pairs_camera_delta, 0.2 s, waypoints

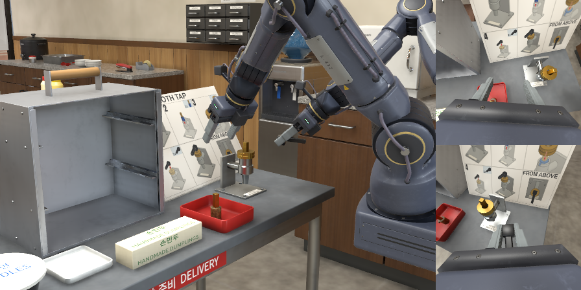R 181 -14 1475, -71 60 37, 29 -24 93, 23. L 4 -24 1301, -35 69 64, 80 -13 58, 66. Base. Camera 486, 0 -97 -24

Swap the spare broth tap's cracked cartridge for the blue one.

R: position x=-42 y=-17 z=-22 rotation rx=+0.0 ry=+4.4 rz=+1.0 grip=-23 | L: position x=-17 y=+9 z=-37 rotation rx=+6.5 ry=+2.0 rz=+4.6 | base forward=+0 left=+0 turn_left=+0.0
